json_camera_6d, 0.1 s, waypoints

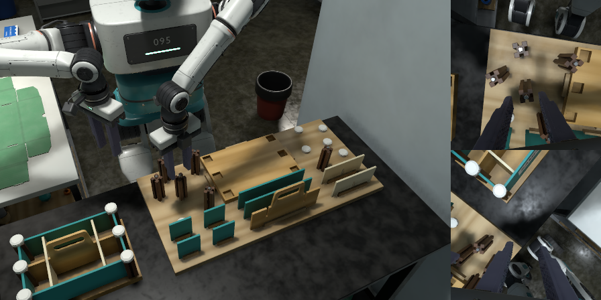R -314 -9 1065, -3 70 72, -84 -41 36, 44. L -129 55 1109, -3 69 72, 74 -47 48, 44. Base. Camera 986, 2 -69 -72
{"right": {"position": [-0.314, -0.009, 1.065], "rotation": [-0.547, 0.590, -0.594, -0.837, -0.409, 0.364], "gripper": 0.044}, "left": {"position": [-0.129, 0.055, 1.109], "rotation": [-0.674, -0.545, 0.499, 0.738, -0.474, 0.480], "gripper": 0.044}, "base": [0.000, 0.000, 0.000]}

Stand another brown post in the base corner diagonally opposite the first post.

{"right": {"position": [-0.314, -0.010, 1.064], "rotation": [-0.547, 0.598, -0.586, -0.837, -0.406, 0.367], "gripper": 0.044}, "left": {"position": [-0.130, 0.083, 1.138], "rotation": [-0.674, -0.545, 0.499, 0.738, -0.473, 0.480], "gripper": 0.044}, "base": [0.000, 0.000, 0.000]}
